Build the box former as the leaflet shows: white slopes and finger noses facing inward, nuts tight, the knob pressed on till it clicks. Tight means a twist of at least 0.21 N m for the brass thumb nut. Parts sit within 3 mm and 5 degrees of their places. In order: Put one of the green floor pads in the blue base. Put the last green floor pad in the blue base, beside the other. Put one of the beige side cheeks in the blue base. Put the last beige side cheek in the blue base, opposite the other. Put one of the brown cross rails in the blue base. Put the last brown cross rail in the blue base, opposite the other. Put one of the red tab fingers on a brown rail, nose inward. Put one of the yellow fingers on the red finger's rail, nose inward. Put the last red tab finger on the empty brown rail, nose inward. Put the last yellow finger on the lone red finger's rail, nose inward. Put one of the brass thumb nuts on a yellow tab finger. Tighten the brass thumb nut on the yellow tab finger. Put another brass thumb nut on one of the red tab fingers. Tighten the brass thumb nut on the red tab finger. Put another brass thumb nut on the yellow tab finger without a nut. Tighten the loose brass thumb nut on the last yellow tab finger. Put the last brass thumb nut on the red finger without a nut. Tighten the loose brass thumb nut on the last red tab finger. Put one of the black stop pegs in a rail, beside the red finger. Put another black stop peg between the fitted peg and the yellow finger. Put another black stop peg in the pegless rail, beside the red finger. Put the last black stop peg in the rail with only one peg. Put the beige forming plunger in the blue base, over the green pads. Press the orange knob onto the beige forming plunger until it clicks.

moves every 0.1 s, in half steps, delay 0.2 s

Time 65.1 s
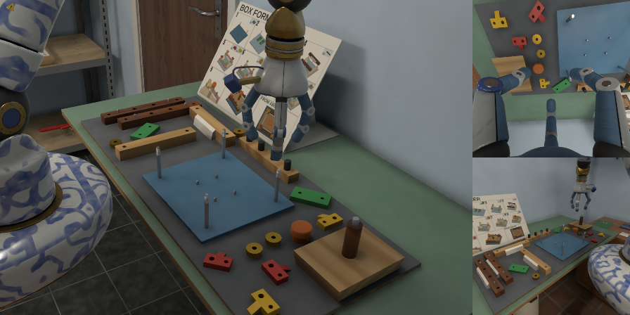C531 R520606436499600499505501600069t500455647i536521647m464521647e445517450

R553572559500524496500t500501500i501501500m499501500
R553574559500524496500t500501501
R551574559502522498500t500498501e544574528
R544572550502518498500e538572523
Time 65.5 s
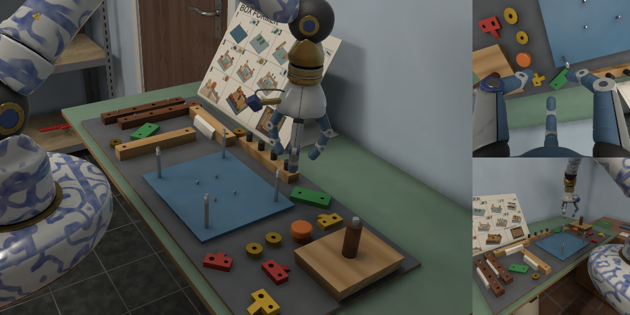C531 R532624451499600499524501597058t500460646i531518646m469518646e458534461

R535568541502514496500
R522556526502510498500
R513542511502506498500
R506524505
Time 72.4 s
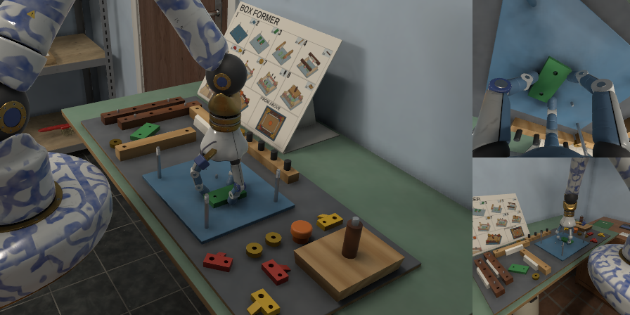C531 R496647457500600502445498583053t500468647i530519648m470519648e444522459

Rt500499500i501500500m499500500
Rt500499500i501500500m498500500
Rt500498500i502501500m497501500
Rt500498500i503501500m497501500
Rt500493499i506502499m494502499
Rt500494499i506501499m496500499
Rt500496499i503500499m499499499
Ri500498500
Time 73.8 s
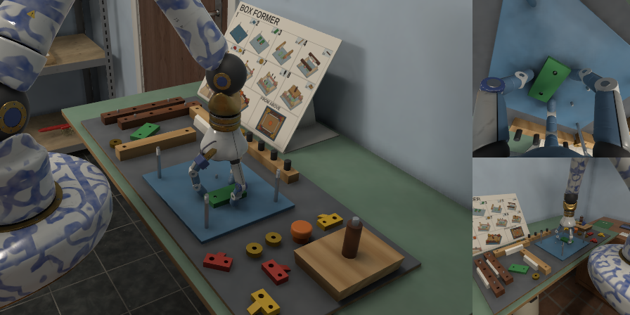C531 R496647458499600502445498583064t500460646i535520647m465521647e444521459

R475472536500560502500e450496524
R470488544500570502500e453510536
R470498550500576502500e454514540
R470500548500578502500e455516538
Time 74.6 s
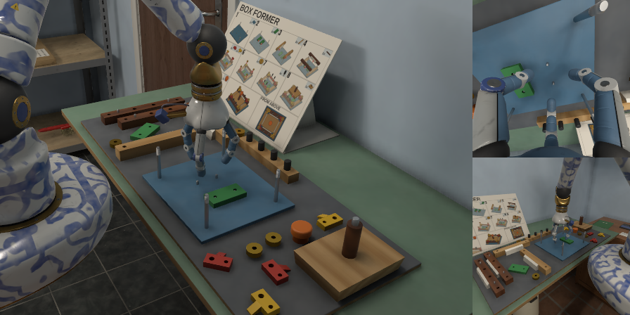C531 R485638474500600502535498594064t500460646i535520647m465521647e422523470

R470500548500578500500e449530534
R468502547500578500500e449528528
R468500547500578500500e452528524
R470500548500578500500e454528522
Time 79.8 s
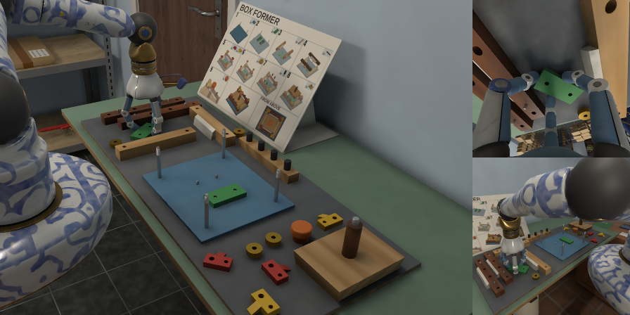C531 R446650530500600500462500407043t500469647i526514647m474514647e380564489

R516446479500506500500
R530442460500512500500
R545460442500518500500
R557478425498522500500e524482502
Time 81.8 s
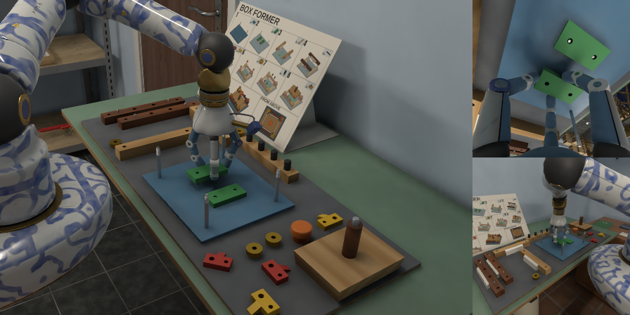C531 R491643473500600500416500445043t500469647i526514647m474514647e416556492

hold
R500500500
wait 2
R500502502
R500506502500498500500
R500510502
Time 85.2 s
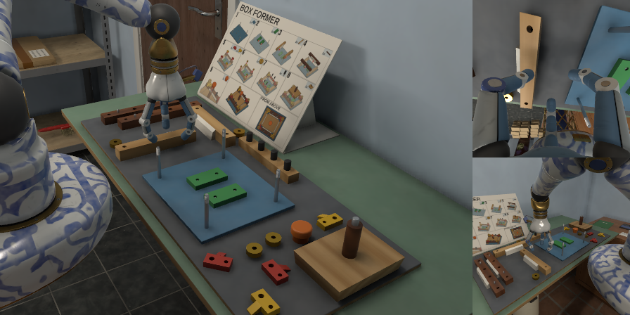C531 R460638504501600500536500407063t500460647i534520646m466520646e386545484

R480520520502476500500
R491514507502490500500
R498504502
hold
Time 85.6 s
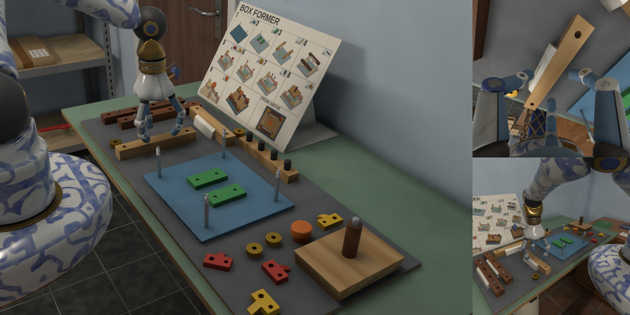C531 R454641509500600500556500417063t500460647i534520646m466520646e384546484

R502500500500500500500
hold
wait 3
R502512500
R504526502500502500500
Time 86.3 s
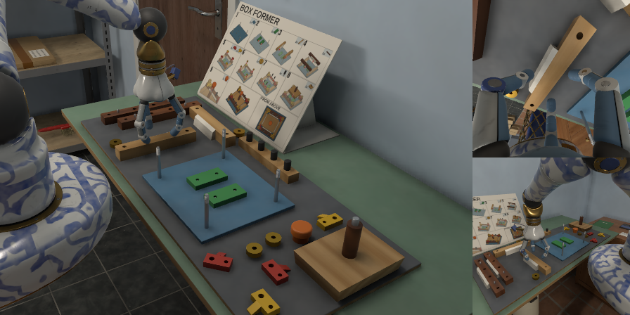C531 R455642509500600500556500417063t500460647i534520646m466520646e384546484

R504530502
R500528500
R498516500
R500504500
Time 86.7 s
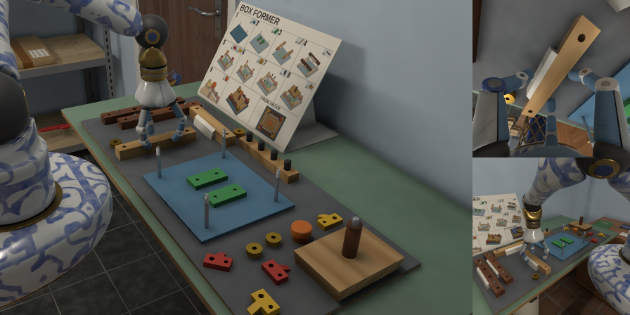C531 R455647509500600500555500416063t500460647i534520646m466520646e386549486

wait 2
Rt500511500i495497500m505497500
hold
Ri494496500
Rt500509499i493495500m505496500
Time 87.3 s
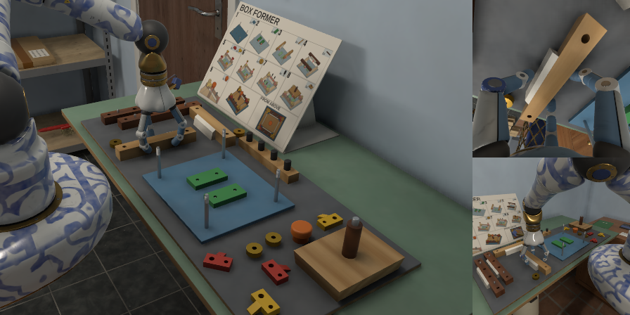C531 R455648509500600500555500416061t500462647i534520646m466520646e386549486

Rt500513497i493493500m506494500
Rt500517495i493492499m507493499
Rt500519494i495490498m507492499
Rt500521492i496489497m506490498
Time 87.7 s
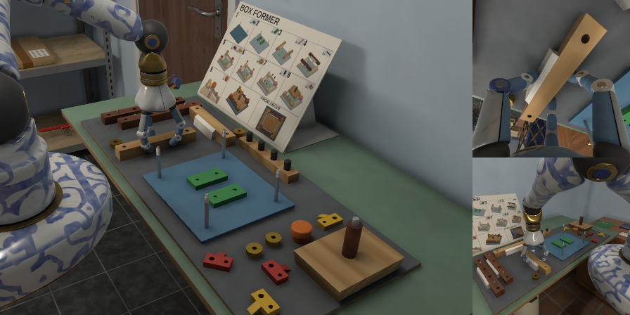C531 R455648509500600500555500416052t500468648i529519647m470519647e386549486

Rt500521492i499488497m504489497
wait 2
Rt500504499i501497499m498497499
R502498498t500506498i502495499m497495499
R504482496t500508497i502493498m496493498e496496496
R507464491t500512496i502491499m495491499e497486492
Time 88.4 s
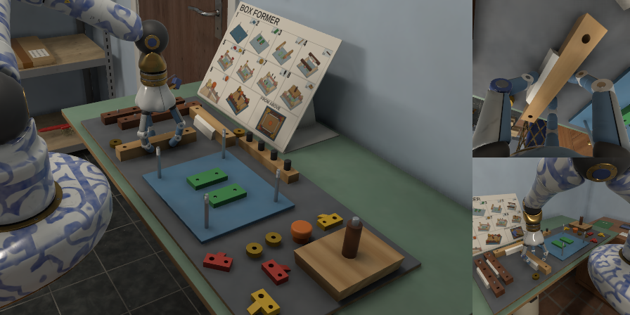C531 R455648509500600500555500416051t500468648i529519647m472519647e386549486

R518448473t500515495i502490499m496491499e507470487
R532436457500500502500t500519494i502490500m498490500e517460483
R543432443e527458484
R550436436500500502500e533458485
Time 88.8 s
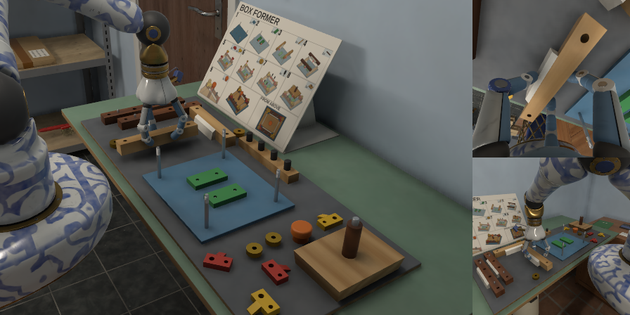C531 R458640505500600500555500416052t500468647i530518646m469518646e387543483

R552442432500500502500e541462485
R554448428e545466486
R559460425500500502500e553472491
R561474419e561480493
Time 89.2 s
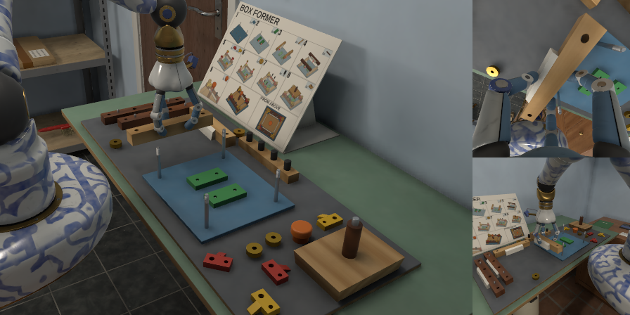C531 R467627493499600501555501416052t500468647i530518647m469518647e393536480

R563486417500498502500e569486496
R563494417
R563496417498500502500
R563496417498500502500
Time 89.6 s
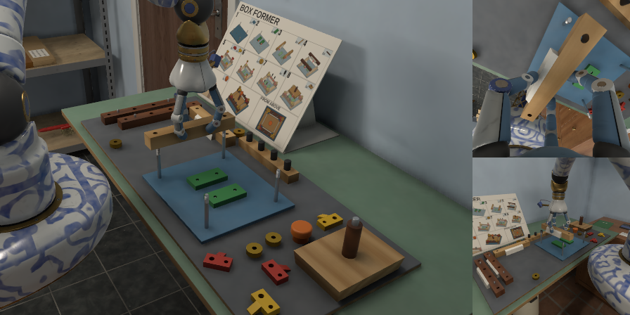C531 R483621474497600502556503417052t500468647i530518647m469518647e410530478

R565496417e579500487
R563496419500500500500e580504485
R559500425e578506481
R552506432500498500500e570508480
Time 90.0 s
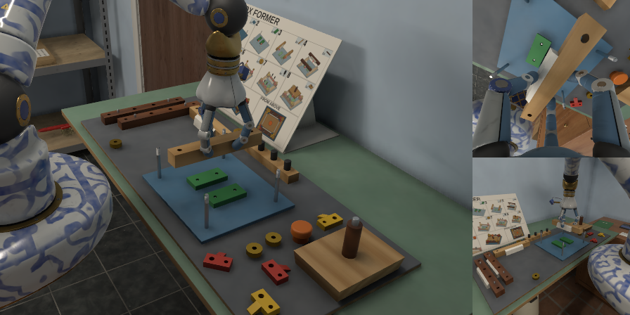C531 R497621456496600501556503417052t500468647i530518647m469518647e428530475

R536516453
R518522475500500500500
R507514491
hold
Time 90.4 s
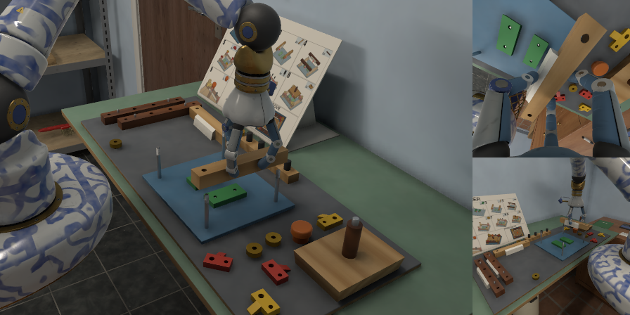C531 R506623444495600502556504418052t500468647i530518647m469518647e439531472

hold
hold
hold
hold
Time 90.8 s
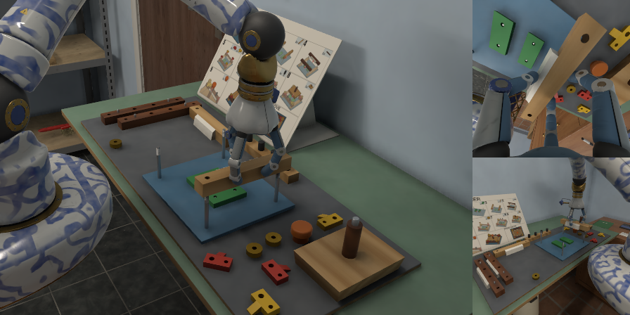C531 R507625443495600502556504417052t500468647i530518647m469518647e441532472

hold
R500500498504500502500
R502502498507502507500
R502502498
R502504498502500502500
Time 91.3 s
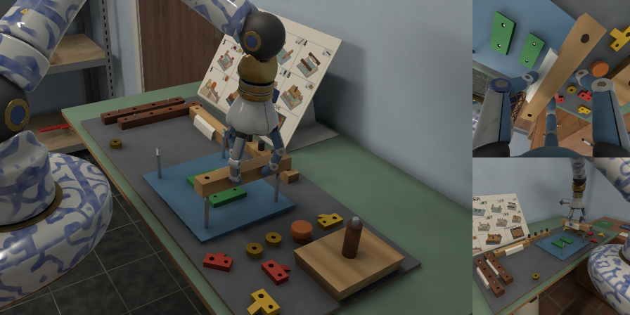C531 R507625443494600503556506417052t500468647i530518647m469518647e441532471

R500508500
R500512500
R500518500
R500520500
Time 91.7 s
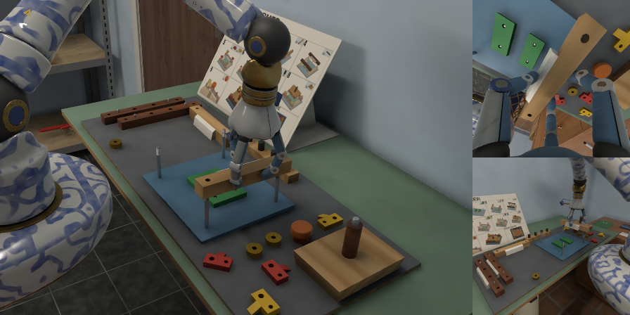C531 R507627443492600505555509417052t500468647i530518647m469518647e444533470

R500522500
R500526500
R500536500498500496500e505518512
R498542502499500492500e501520516
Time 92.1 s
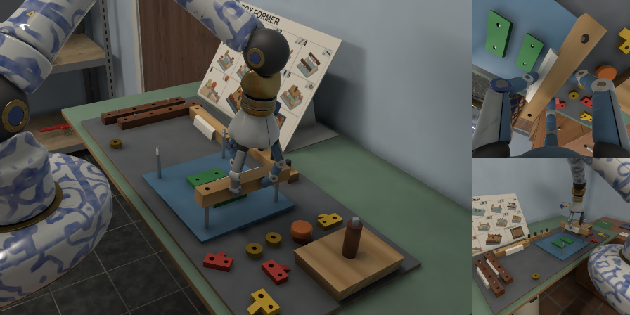C531 R507632443492600505556509417052t500468647i530518647m469518647e446535471

R498548502499500494500
R498546500498500496500t500506498i499498499m504498499
R500534500t500508498i499497499m506497499
R500520502t500511497i499495498m507496498
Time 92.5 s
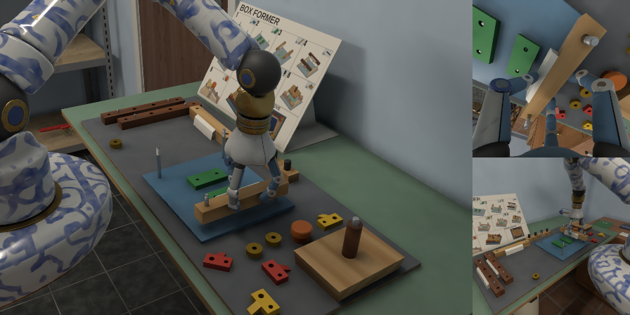C531 R507641443496600504556506417052t500468647i530518647m469518647e447538473

R500508500500500498500t500514495i499493498m507493497
R500502500t500516495i499491498m506491497
Rt500518493i498488498m504489497
hold
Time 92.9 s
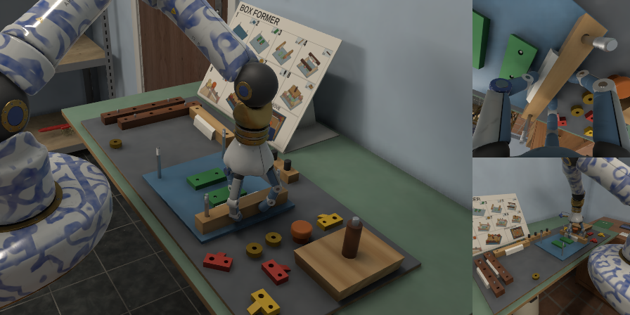C531 R507645443497600504556505417051t500469647i530519646m472519646e448540474

hold
Rt500503500i500497501m498497501
Rt500501500i500499501m499498501
Rt500501500i500500499m501500500
Rt500500499i501500499m500500499
R500500498t500499499i502500499m499500499
R502490498t500498499i503500500m498500499
R500470500t500498500i503501500m497501500
R497450512500494500500t500492500i505502501m494502501
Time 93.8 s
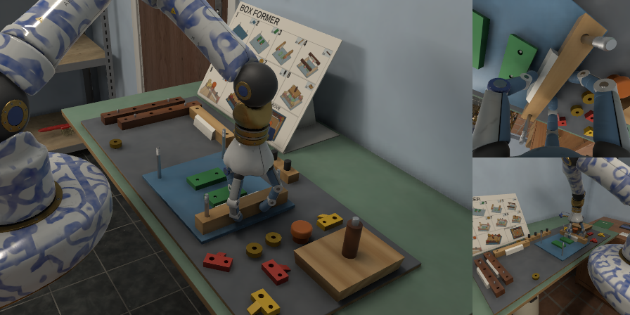C531 R507644443497600504556505417055t500466647i531520646m471520646e448540474

R494434528500488500500t500493500i504501501m495500501e460470501
R490438549500478500500i502500500e449474506
R486456571500468500500t500499500i500499500e447480507
R483472585500460498500e449486510
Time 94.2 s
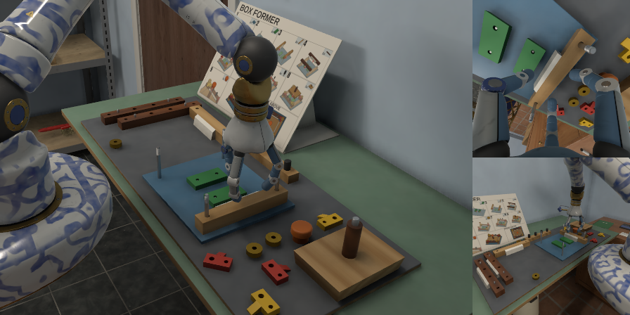C531 R506632449497600504563505423065t500459647i535521647m466521647e440534474

R482482591500458498500e455492512
R482488593500458498500e461496511
R484490593500456498500e467500509
R484488593500456498500e471502510
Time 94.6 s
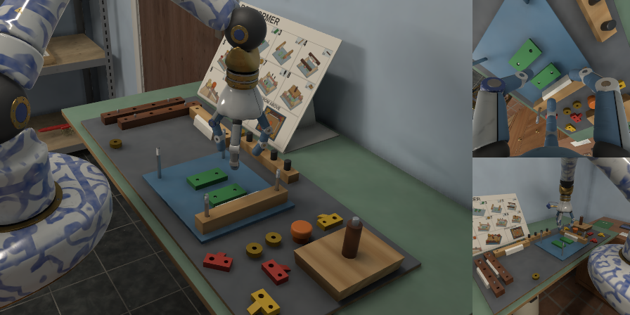C531 R502627468498600502584503445064t500459647i535521647m466520647e429532476

R482488595500456500500e475504510
R482490595502458500500e479506510
R484490593502458498500
R484494591500458498500
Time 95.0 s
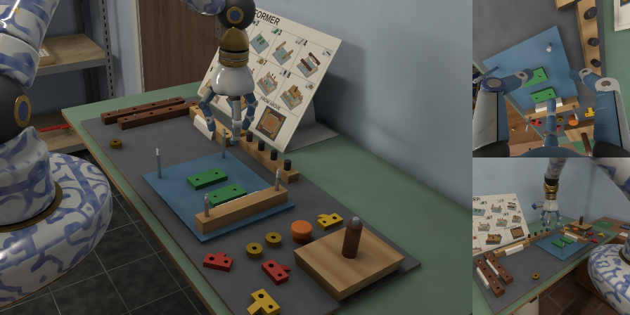C531 R498625489498600501597502476064t500460647i535521647m466520647e424533479

R482500593500458498500
R482510591502458498500
R484522589502458498500e500532522
R484532587500460498500e504542526
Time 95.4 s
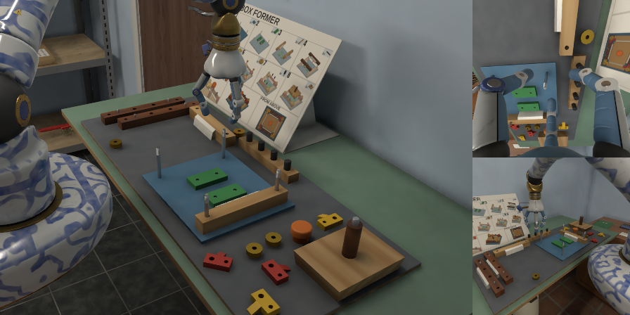C531 R494625506499600500600501504064t500460647i535521647m466520647e422535481

R484538589500460500500e508546525
R485538585502460500500
R487540577502464498500
R491538561502472498500
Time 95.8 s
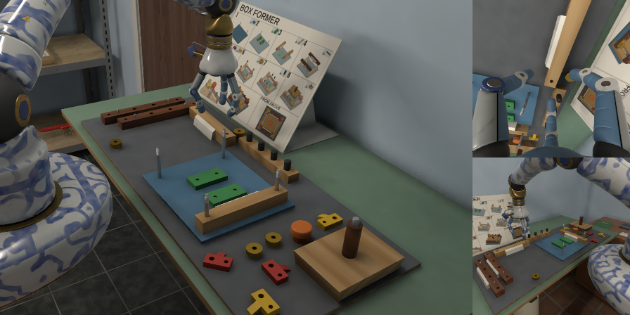C531 R490632525499600499594501534064t500460647i535521647m466520647e423544486

R495534538502482498500
R498524518502492500500
R500512504
hold
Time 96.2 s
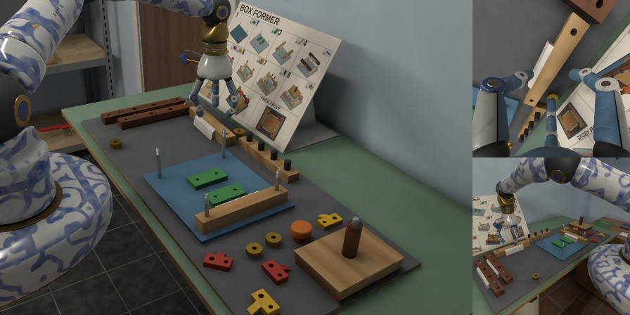C531 R488640537500600500586500551064t500460647i535521647m466520647e426553490

hold
R500498500
hold
hold
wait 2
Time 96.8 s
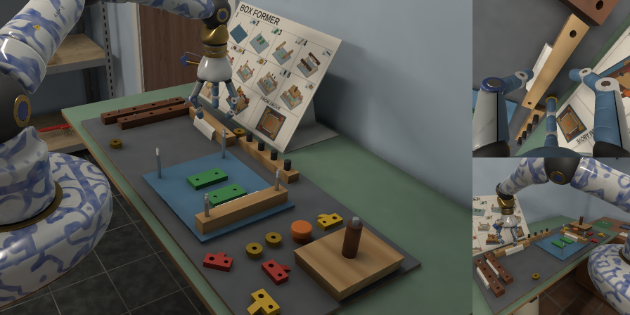C531 R488641537500600500586500551064t500460647i535521647m466520647e426553490

R494514497
R488528495500498500500
R490534495
R498532498
R502520500
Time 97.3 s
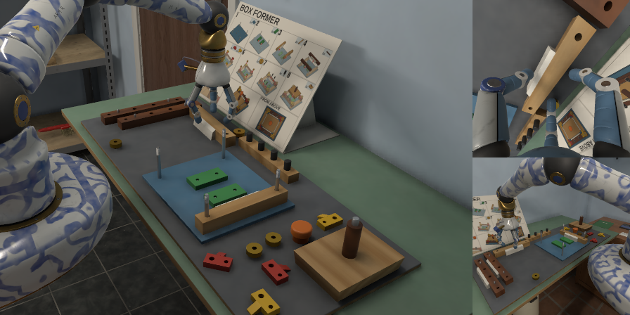C531 R486645536500600500586500552064t500460647i535521647m466520647e425554490

R500506500
hold
hold
R500500500t500511500i495496500m505497500
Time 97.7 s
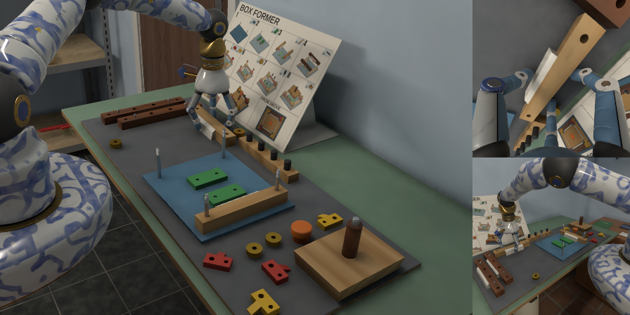C531 R486648536500600500586500551064t500460647i535521647m466520647e426556491

Rt500512500
Ri495497500
Rt500509499i495497500m503498500
Rt500513497i494495499m503496499
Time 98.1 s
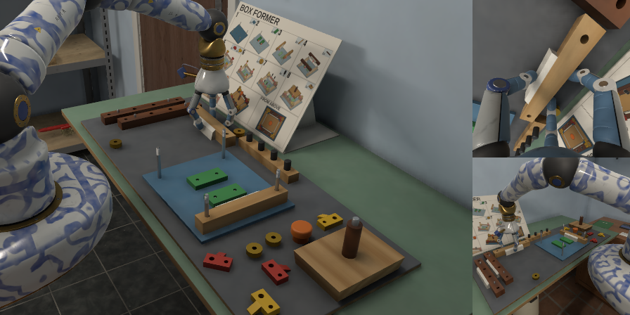C531 R486648536500600500586500551054t500467648i531519647m469519647e426555491

Rt500517495i493493498m504494499
Rt500519494i493491498m505492499
Rt500521492i493488497m506489498
Ri494486497m506487497
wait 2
R500480500
R500458496500498498500e490480495
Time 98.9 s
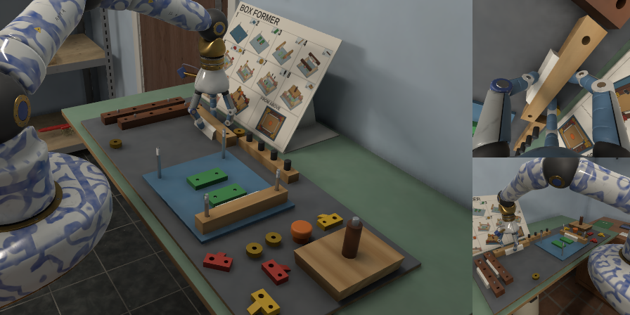C531 R486648536500600500586500551051t500470647i529520647m470519647e426555491

R497436484500486498500e483462488
R495426469500472500500e480444478
R490434451498456500500
R489450437498444498500
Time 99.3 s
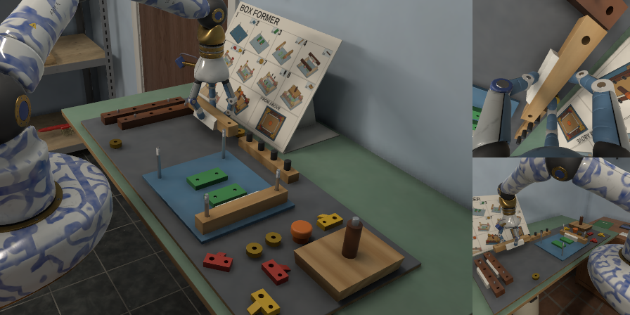C531 R486638534501600501582499558051t500470647i529520647m470519647e423551489

R486458431496436498500
R486462429496436498500
R488466431496436500500e486440455
R488468429496436500500e488444453
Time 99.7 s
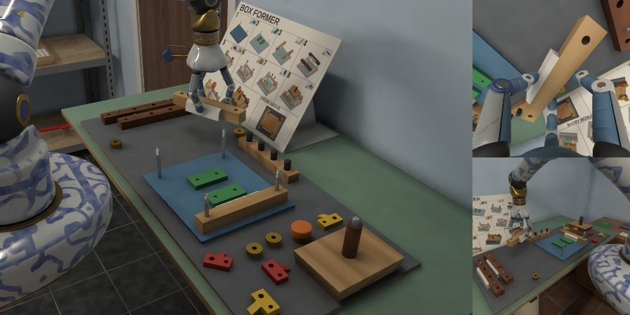C531 R484626519503600501546498589051t500470647i529520647m470519647e418531479

R486476429496434498500
R486482427494432497500
R486486427494432497500
R488490427494432497500
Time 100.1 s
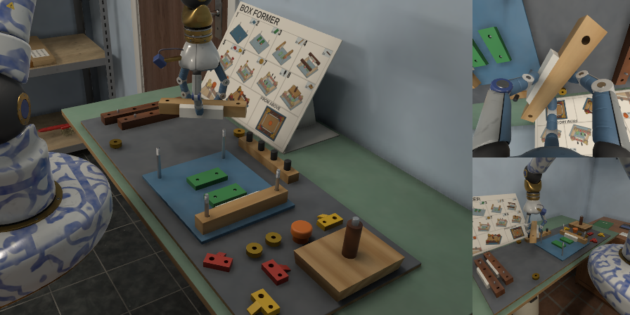C531 R481621505504600501505498600051t500470647i529520647m470519647e417522470

R488496431494436499500
R489502437494442499500e502474454
R492514457496460498500
R494522475498478500500
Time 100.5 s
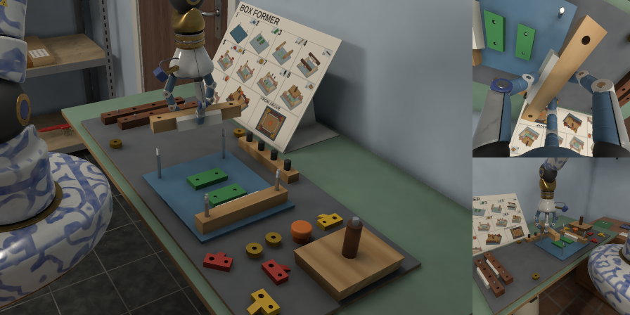C531 R479620488505600501453502588051t500470647i529520647m470519647e418511454

R499514492498492500500
R500504498
hold
hold
